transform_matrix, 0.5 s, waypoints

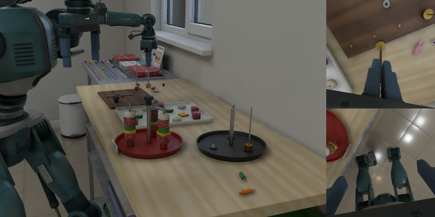R 346 -69 333, 0 0 -100, 0 -100 0, 110. L 132 708 175, 0 1 -100, -19 98 1, 4. Base. Camera 967 -851 499, -42 86 -30, 90 44 0
right matrix: 1.000 -0.001 -0.001 0.346 -0.001 -1.000 0.000 -0.069 -0.001 0.000 -1.000 0.333; gripper: 0.110
left matrix: -0.982 -0.188 0.000 0.132 -0.188 0.982 0.006 0.708 -0.001 0.006 -1.000 0.175; gripper: 0.004
base: 0.000 0.000 0.000

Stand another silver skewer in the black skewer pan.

right matrix: 1.000 -0.001 -0.001 0.346 -0.001 -1.000 0.001 -0.069 -0.001 -0.001 -1.000 0.333
left matrix: -0.996 0.094 -0.001 0.316 0.094 0.996 0.002 0.613 0.002 0.002 -1.000 0.174; gripper: 0.000
